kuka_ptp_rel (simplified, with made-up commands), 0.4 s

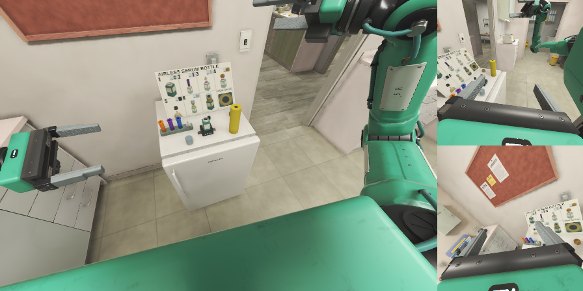R joints 63 52 -10 134 -103 71 54, 483 -204 1265, 74 65 -14, 55 -72 -42, 110. L joints 0 60 19 140 123 -54 140, 384 208 1069, 26 -95 -19, -96 -24 -12, 110. Torso joints 537. Base. Camera 128 -16 1323, 62 -14 -77, -22 -98 0

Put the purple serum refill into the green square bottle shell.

R: PTP_REL {A1 -0.10, A2 -3.07, A3 -6.00, A4 -1.73, A5 -1.42, A6 -0.08, A7 -5.46}
R: GRIP(105.4)
